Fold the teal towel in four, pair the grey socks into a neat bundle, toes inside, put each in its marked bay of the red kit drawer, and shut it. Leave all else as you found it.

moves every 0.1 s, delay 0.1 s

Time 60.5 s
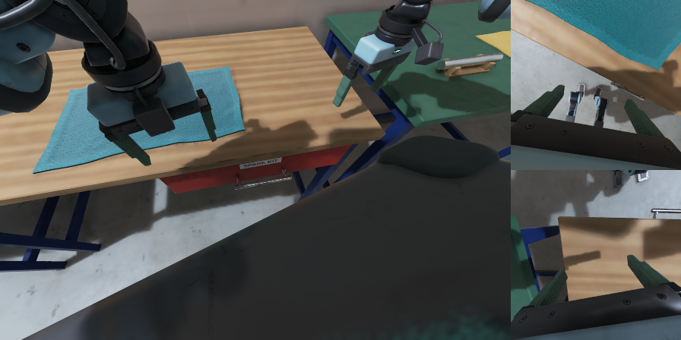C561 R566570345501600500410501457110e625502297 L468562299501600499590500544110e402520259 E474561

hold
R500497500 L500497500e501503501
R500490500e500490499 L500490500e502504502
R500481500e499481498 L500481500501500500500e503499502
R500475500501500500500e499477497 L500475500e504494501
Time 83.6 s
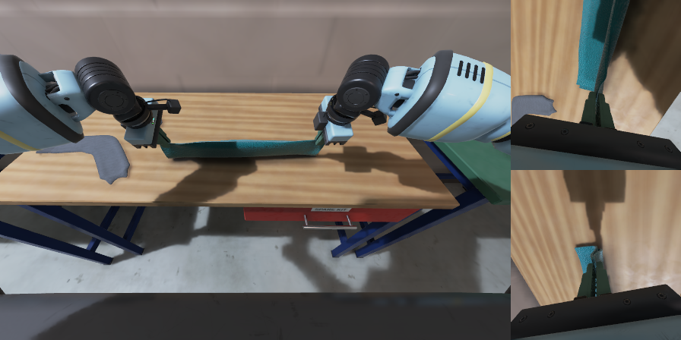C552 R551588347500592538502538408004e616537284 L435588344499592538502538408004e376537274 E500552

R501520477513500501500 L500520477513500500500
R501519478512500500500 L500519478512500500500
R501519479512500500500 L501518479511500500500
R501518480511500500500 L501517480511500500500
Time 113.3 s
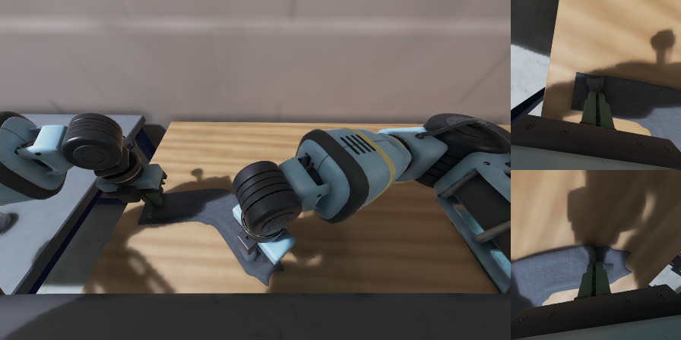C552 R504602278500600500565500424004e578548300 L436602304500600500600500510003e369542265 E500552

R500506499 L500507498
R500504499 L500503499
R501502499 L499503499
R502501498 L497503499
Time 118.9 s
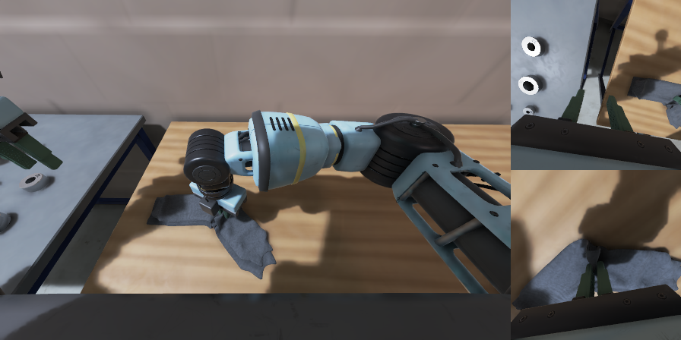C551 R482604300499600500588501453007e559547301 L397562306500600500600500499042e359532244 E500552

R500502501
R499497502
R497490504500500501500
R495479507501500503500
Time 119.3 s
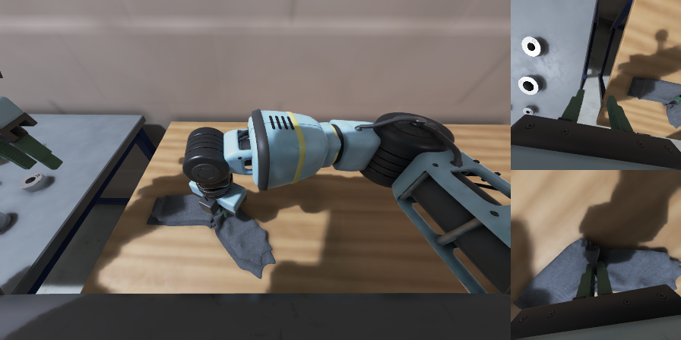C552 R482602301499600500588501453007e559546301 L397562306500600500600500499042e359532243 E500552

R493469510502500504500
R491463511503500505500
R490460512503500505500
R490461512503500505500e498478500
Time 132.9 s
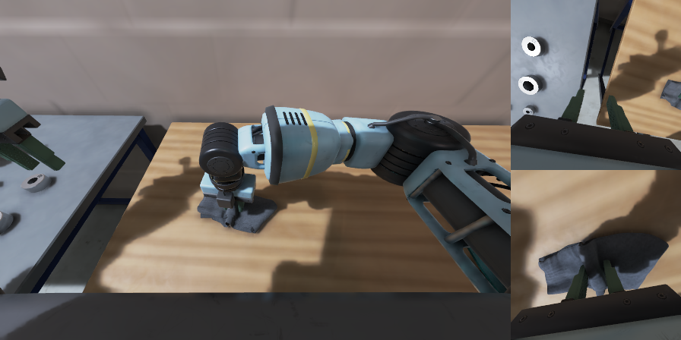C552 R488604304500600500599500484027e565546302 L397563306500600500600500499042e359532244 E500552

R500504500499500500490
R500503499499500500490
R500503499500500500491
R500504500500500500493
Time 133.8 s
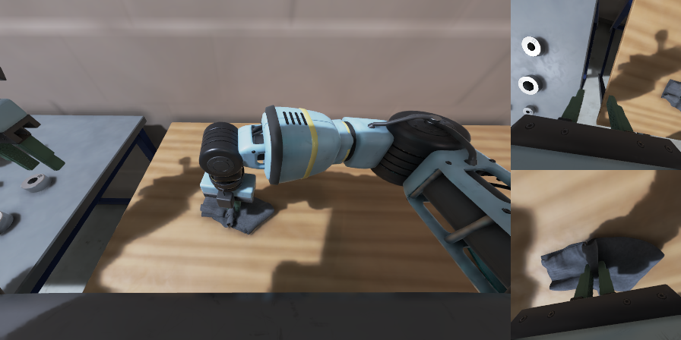C552 R488603304499600500599501484011e565546301 L397563306500600500600500499042e359532244 E500552

R496473500500500505500
R495465500501500507500
R494460501502500509500
R494460501502500511500
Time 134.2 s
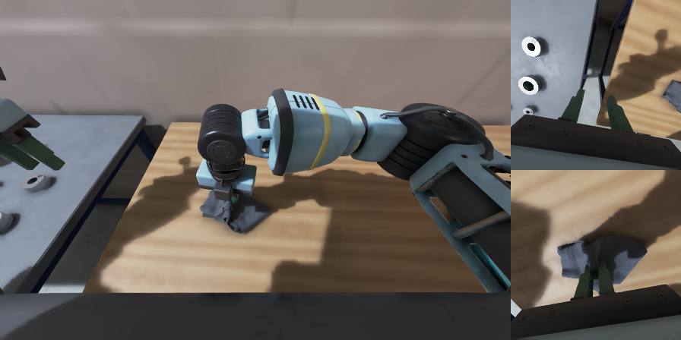C552 R485589304489599502598511484011e568541302 L397563306500600500600500499042e359532244 E500552

R493461501502500513500e516488499
R494468501501500513500e515491499
R496478501501500509500
R498488501501500505500
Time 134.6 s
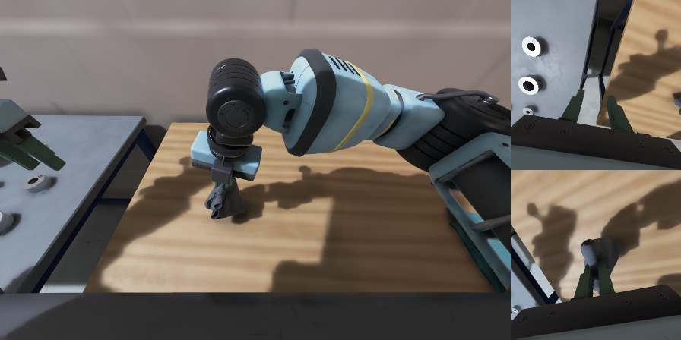C552 R483575305473596504595527484011e573537301 L397563306500600500600500499042e359532244 E500552

hold
R500499500500500501500
R500500500
hold
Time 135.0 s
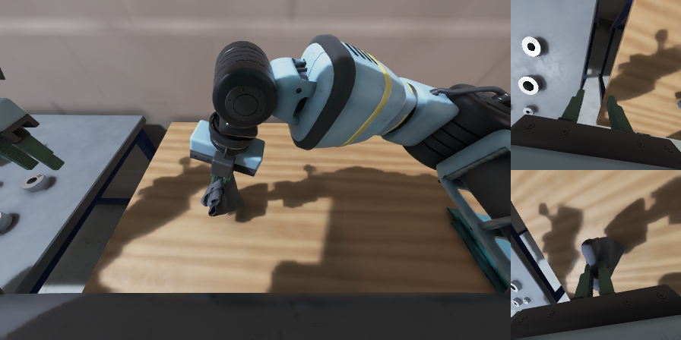C552 R483573305471596505594529485011e574537301 L397563306500600500600500499042e359532244 E500552

hold
R503503499500500502500
R508506499500500503500
R516511498501500505500
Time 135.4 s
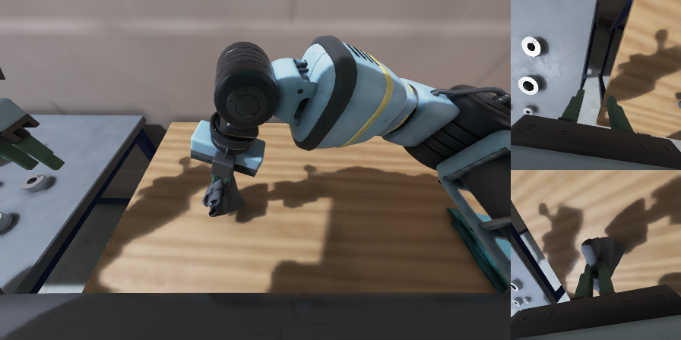C552 R484574304470595505594531485011e577538301 L398563306500600500600500499042e359532244 E500552

R522516496501500507500
R525519496501500508500
R525519496501500509500
R524520496501500509500
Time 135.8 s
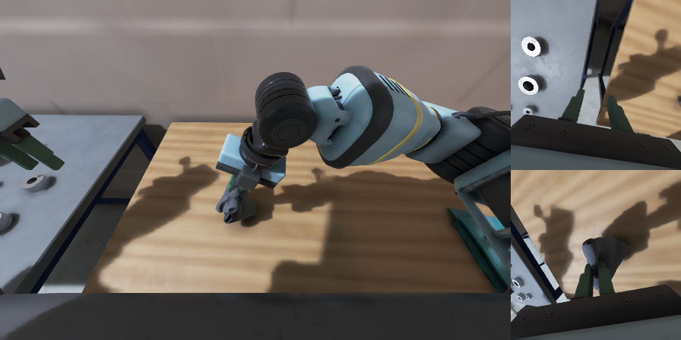C552 R494582303459591507590542485011e593547296 L397563306500600500600500499042e359532243 E500552

R523520496501500509500
R522520496501500510500
R521519497501500510500
R520518497502500510500
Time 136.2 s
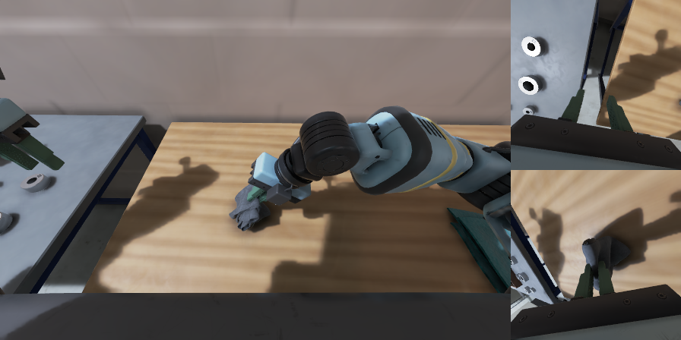C552 R504591301446584508583554486011e609557286 L397563306500600500600500499042e359532244 E500552

R519516497502500510500
R517515497501500510500
R515513498501500509500
R511510499501500506500e517502481
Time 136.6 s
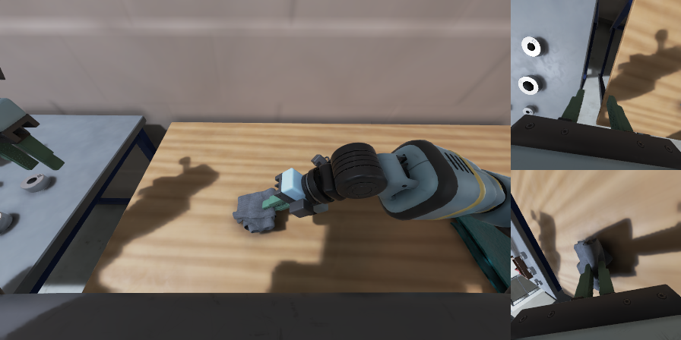C552 R511597300436577510575564487011e621563274 L397563306500600500600500499042e359532244 E500552

R507506499501500504525
hold
hold
hold
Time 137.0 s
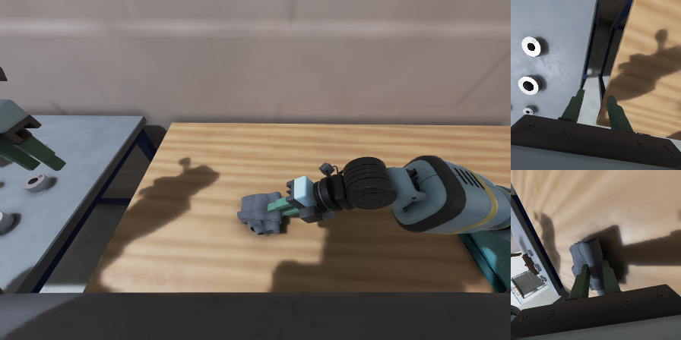C552 R514600300433573511572568488035e624563271 L397563306500600500600500499042e359533244 E500552

hold
R502497500499500498500
R505492499499500495500
R508484499499500490500
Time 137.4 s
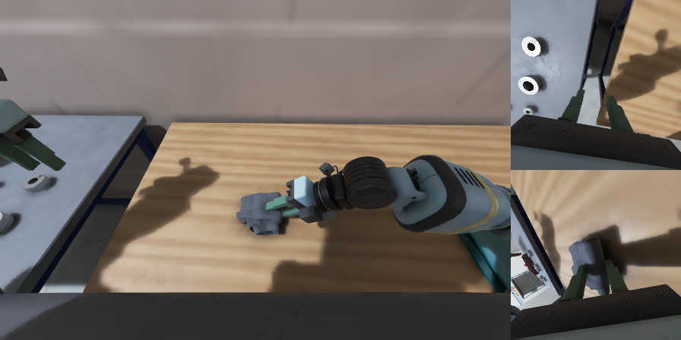C552 R514599300434575510574567488036e624562272 L397563306500600500600500499042e359533244 E500552

R512478498498500486500 L502500500
R518476499497501485500 L509501500
R523478500497503486500 L518503499500501500504
R528482502497506489500 L532505498
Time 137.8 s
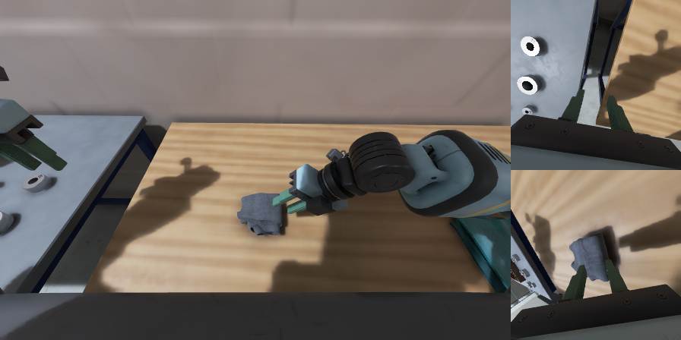C552 R521590299450586509585551485036e623552277 L400564306500600500600500499042e360532245 E500552

R532487503496508492500 L543506498500502500505
R534489504496509494500 L550507498
R535490504496509494500 L551507498500502499504
R535490504497509493500 L551507497500502499500e517495532
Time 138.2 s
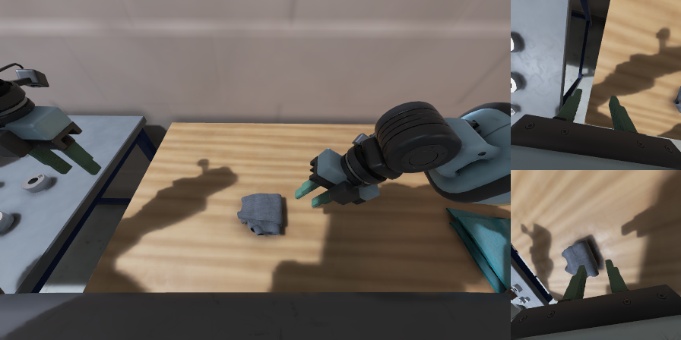C552 R534584300461592509587540472036e628546271 L419567305499600500600501497054e364532257 E500552

R535489504497509493500 L551507497500502499504e520493534
R534490503497509494500 L551507498500502500500e524495536
R534490503496509494500 L550507498500503500504e528496537
R535489504496509493500 L551506498e530496535
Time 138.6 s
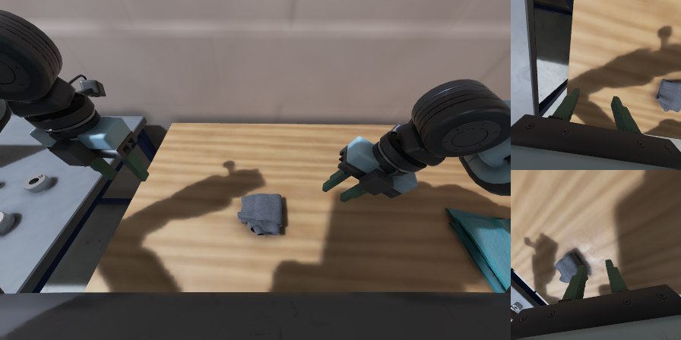C552 R550579302471595509586530458036e634542264 L441570304499600500600501493062e375530272 E500552

R535489504497510493500 L551507498500502499504e534496534
R535490503497510494500 L551508498500502499500
R535489503497509494500 L551508497500502499504
R534490503496509494500 L551507497500502499500
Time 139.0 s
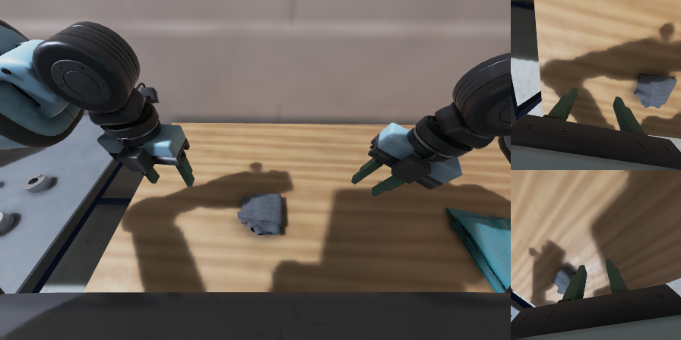C552 R565574303482598507581519445036e638539258 L463573303500600500600500490070e391529287 E500552

R534489504496509493500 L551507498500503500505
R535489504497509493500 L550507498500503500500e545497522
R535489503497509493500 L550507498500502499503
R534490502497509494500 L549506498500502499500
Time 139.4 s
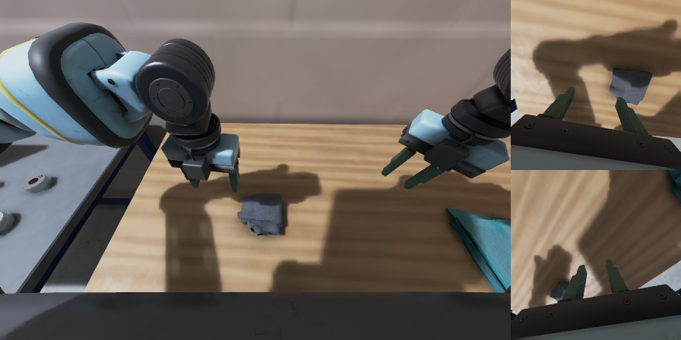C552 R580570304492600504574509433036e640537253 L486577302500600500599500487078e412529297 E500552

R530491502497508495500 L544507498
R522493502498506496500 L533504499500501500500
R513496502499504497500 L520503499
R505498501 L509501500500501499500
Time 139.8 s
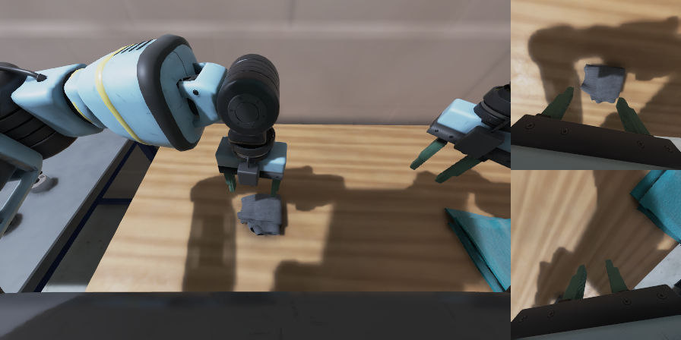C552 R591567305499600500567501426036e641536251 L502579302499600500599501485078e426530301 E500552

R501499500 L502500500
hold
hold
L493500501
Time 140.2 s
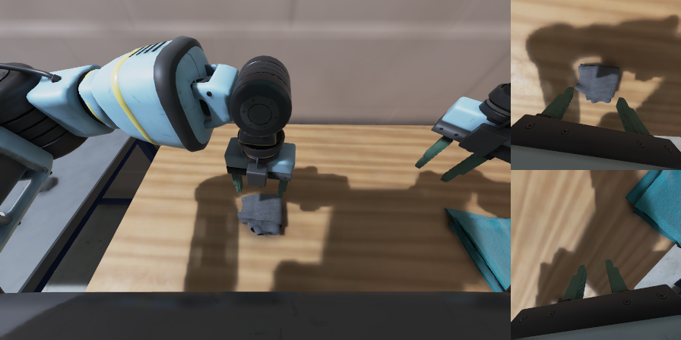C552 R592566305500600500566500425036e641536251 L504579302500600500599500484078e427530301 E500552

L484501501
L470502502
L458502503e460501490
Re500498500 L451503503e451499485
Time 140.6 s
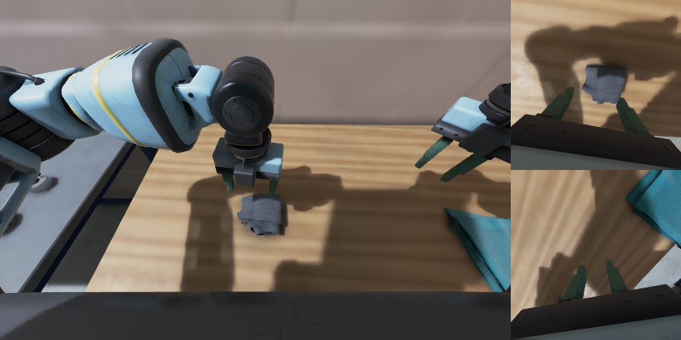C552 R592566305499600500566501425036e641536251 L494580302500600500599500484078e415531298 E500552

L448503503e450503481
L447502504e450504477
L448503504500500501500
L448503504
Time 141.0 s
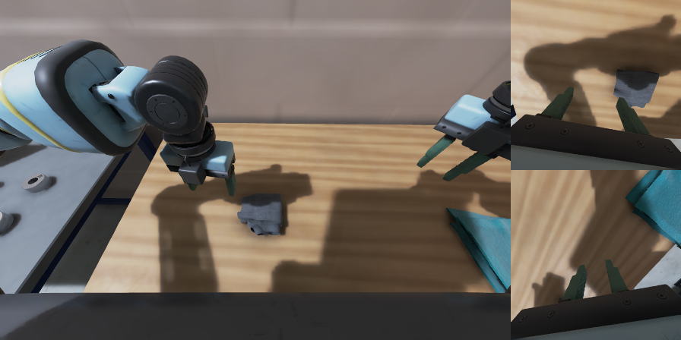C552 R592565305500600500566501425036e642535250 L472580304501600500599499484078e393531288 E500552

L447503504
L447503503
L448503503
L448503504e468502463
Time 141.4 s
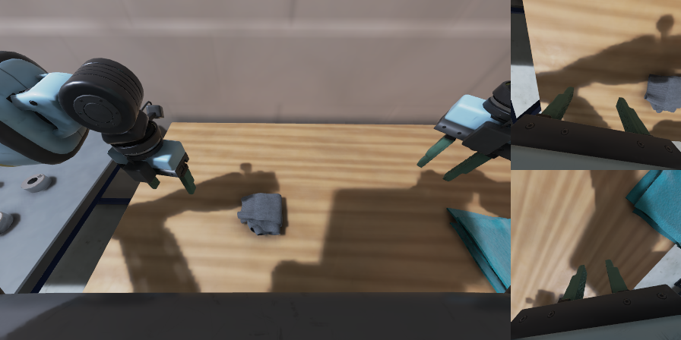C552 R592565305499600500566501425036e641535250 L449581305501600500599499484078e376534274 E500552

L448503504
L448503504
L450505504
L459510503
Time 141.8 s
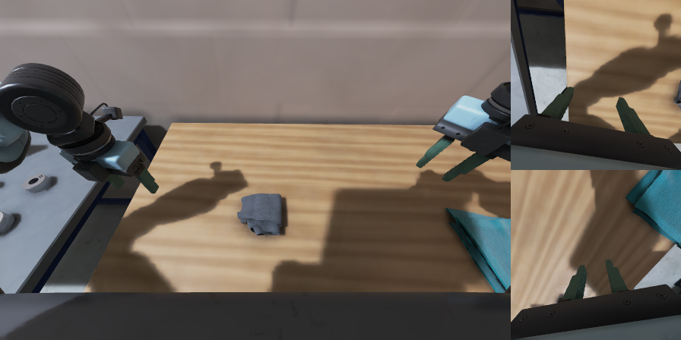C552 R592566305500600500566500425036e642535250 L424584307501600500599499484078e365536258 E500552

L471516502
L484523502
L494527501
L499526500
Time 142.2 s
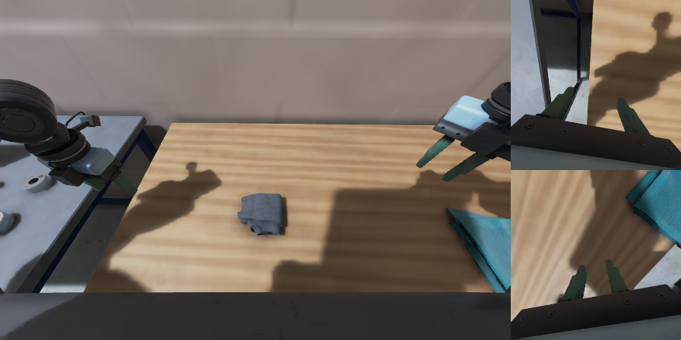C552 R592566305500600500566500425036e641535251 L415591308500600499599499484078e362539252 E500552

L501523500
L501521500
L500519500e500503500
L500514500e500501500
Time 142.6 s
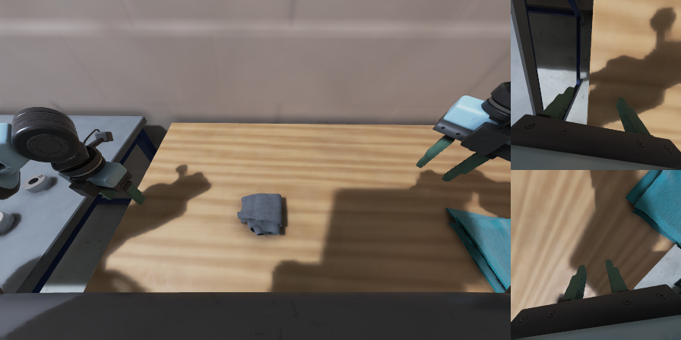C552 R592566305500600500566500425036e641535250 L415601307500600500599500484078e362542252 E500552

L501509501e500500501
hold
L500501500
hold
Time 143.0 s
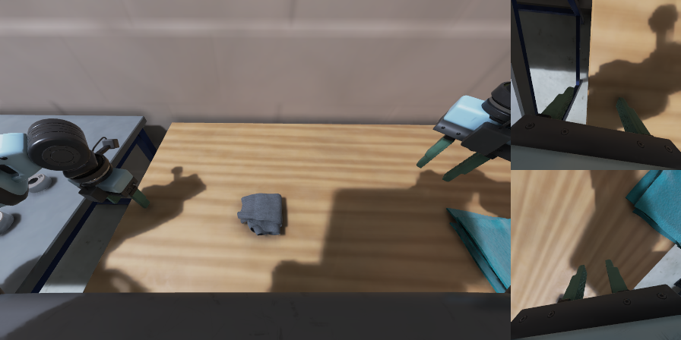C552 R592566305500600500566500425036e641535250 L415604308500600500599500484078e362542252 E500552

L500500500500500500460
L500499500500500500460
L500499500500500500460
L500500500500500500460
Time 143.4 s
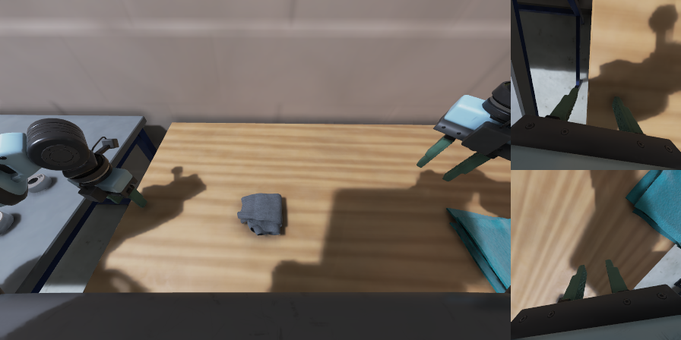C552 R592566305500600500566500425036e641535251 L415604308500600500599500484041e362542252 E500552

L500500500500500500460
L500500500500500500466
hold
hold
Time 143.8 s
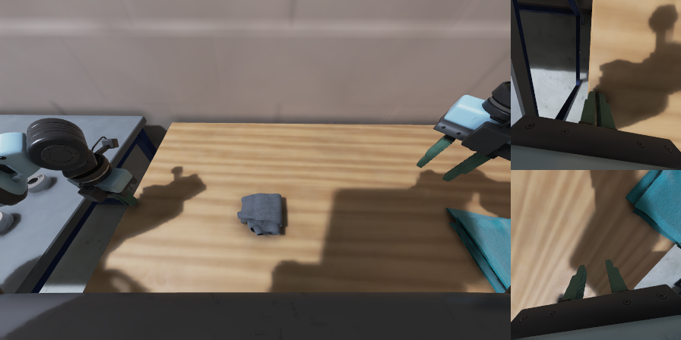C552 R592566305500600500566500425036e641535251 L415604308500600500599500484000e362542252 E500552

hold
L500496500
L500489500
L500480500
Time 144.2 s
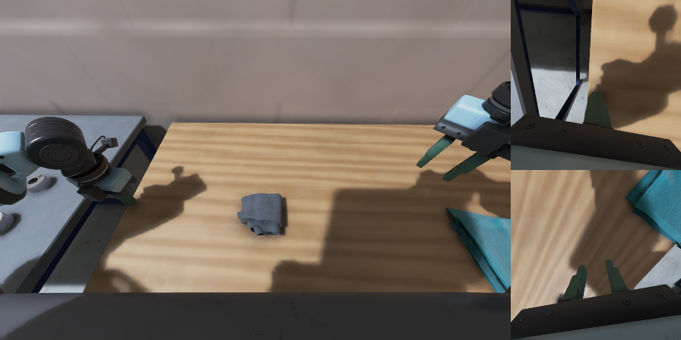C552 R592566305500600500566500425036e641535250 L415602308500600500599500484000e362541252 E500552

L502473500
L510470500500499500500
L519470501500497500500
L531472503500496500500
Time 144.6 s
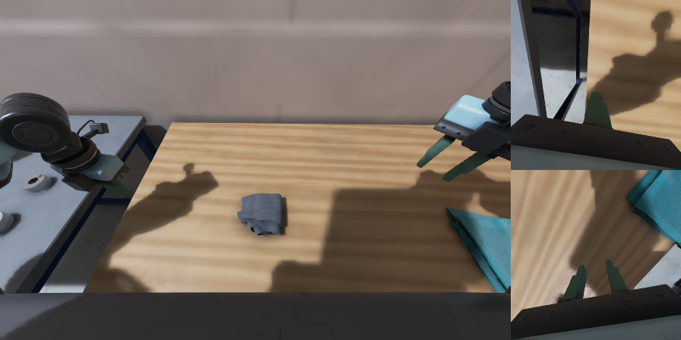C552 R592565305500600500566500425036e641535251 L420590308500600500599500486000e363538255 E500552

L540475504500495500500e519488533
L545475504500495500500
L546475504500495500500
L545476504500495500500
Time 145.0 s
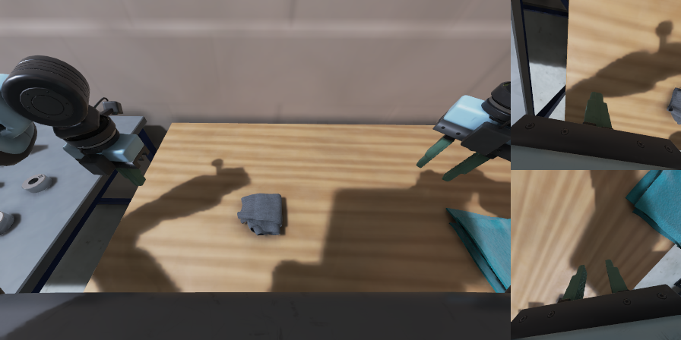C552 R592566305500600500566500425036e641535251 L441577310500600500600500494000e373533270 E500552

L540479504500495500500
L530484503500496499500
L519490501
L509495500500499500500
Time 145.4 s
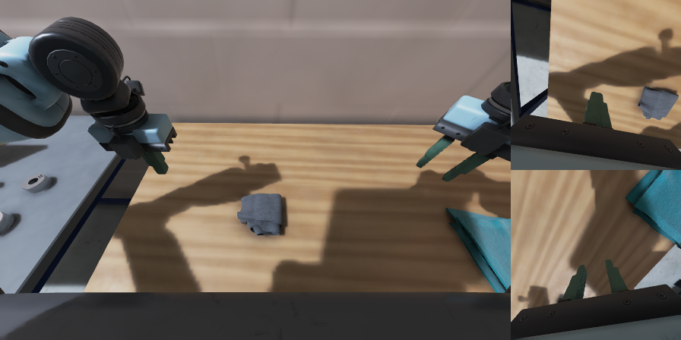C552 R592566305500600500566500425036e641535251 L452571311500600500600500499000e382530280 E500552

hold
hold
hold
L507502499e503497503
L516504497500501500523e510496508
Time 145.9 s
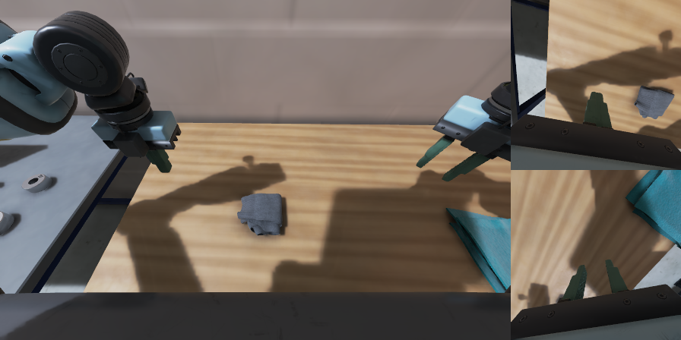C552 R592566305500600500566500425036e642535251 L454571311500600500600500499000e384529281 E500552

L529506494500502500500
L540508491500502500540
L548511489500503500526
L551511489500503499531
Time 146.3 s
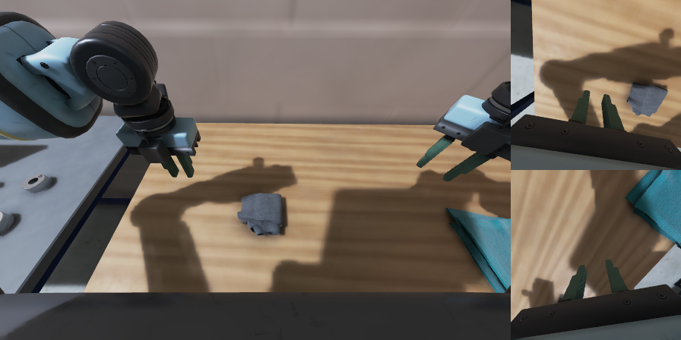C552 R592566305500600500566500425036e641535251 L467574308499600500600501497038e395529289 E500552

L551511489499503499500e542501522
L551511489500502500521e545500520
L548512490500502500500e546503517
L544515491500502499500e542506513
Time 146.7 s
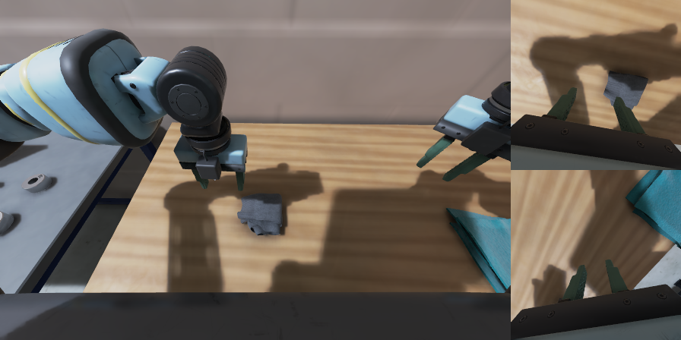C552 R592565305500600500566500425036e641535251 L489579303499600500600501493077e415529298 E500552

L536520493500502499500e534509509
L528524496e527511506
L520526498
L514527499
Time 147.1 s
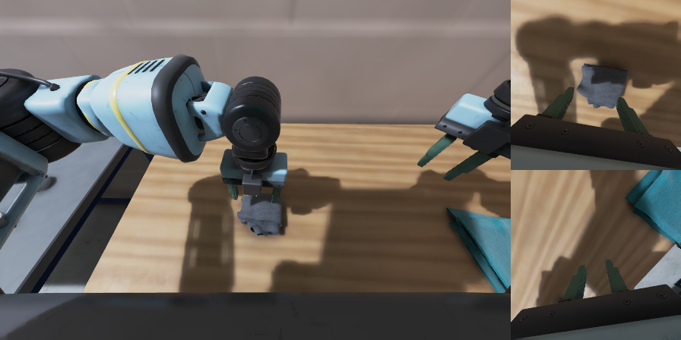C552 R592565305500600500566500425036e641535251 L504590300500600500600500491077e427534301 E500552

L508524500
L503523499
L501521499
L500520500
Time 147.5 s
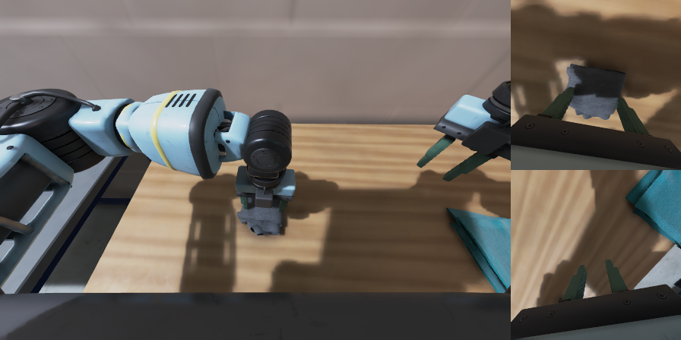C552 R592565305500600500566500425036e641535250 L506599300500600500600500491077e429540301 E500552

L500515501
L500510500
hold
hold
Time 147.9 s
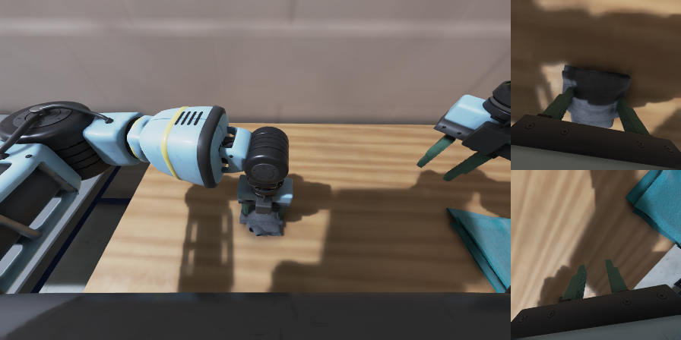C552 R592565305500600500566500425036e641535251 L507604300500600500600500491077e430543301 E500552

L499502500500500500490
L499502500499500500490
L500502500499500500490
L500501500500500500490
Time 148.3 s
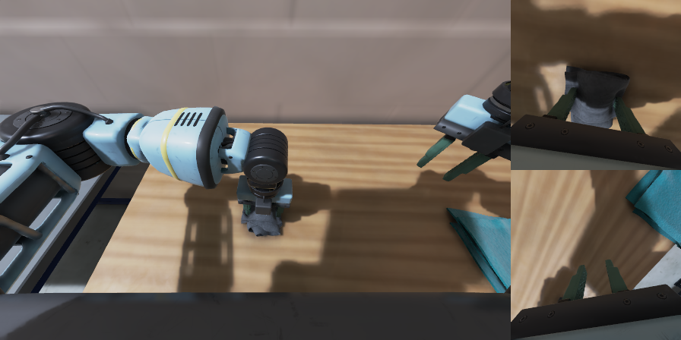C552 R592565305500600500566500425036e641535251 L507604300500600500600500491065e429543301 E500552

L499501500500500501490
L499502500500500501490
L500502500500500500490
L500501500500500500490
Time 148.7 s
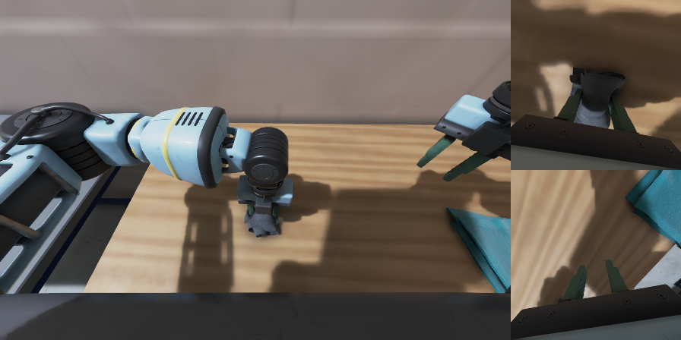C552 R592565305500600500566500425036e641535251 L507604300500600500600500491045e429543301 E500552

L499501500500500500490
L499502500500500500490
L499502500500500500490
L499502500500500501490
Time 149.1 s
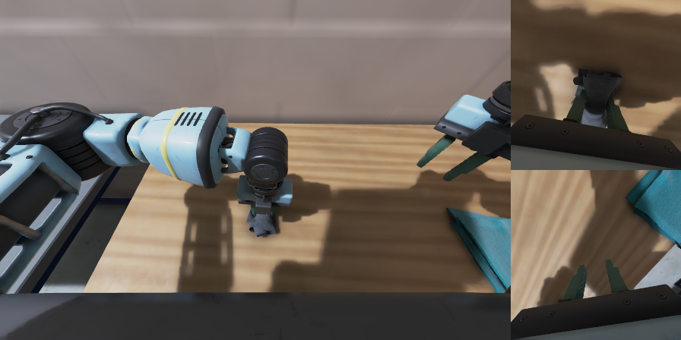C552 R592565305500600500566500425036e641535251 L507604300501600500600499491030e429543301 E500552

L499502500500500501490
L499502500500500500490
L499501500500500500490
L499498500500500501490
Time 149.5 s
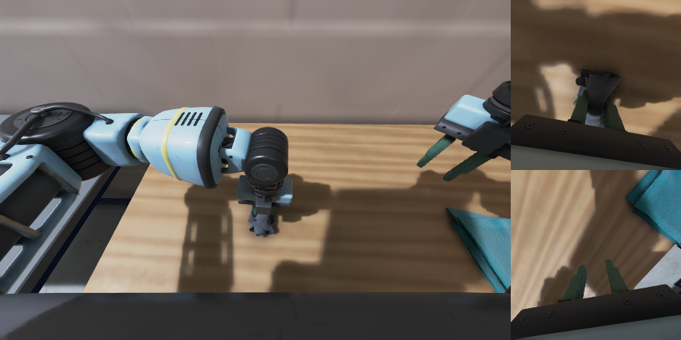C552 R592565305500600500566500425036e641535251 L507604300501600500600499491024e429543301 E500552

L500493500500500501490
L500484500500500500490e500488500
L498476500e498483500
L492472501
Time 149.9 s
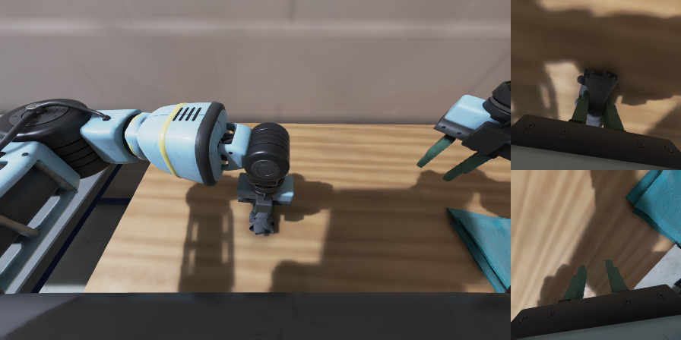C552 R592566305500600500566500425036e641535250 L506599300500600500600500491023e429539301 E500552

L484473503
L473476506500499500500
L463480508500498500500
L457482508500498501500
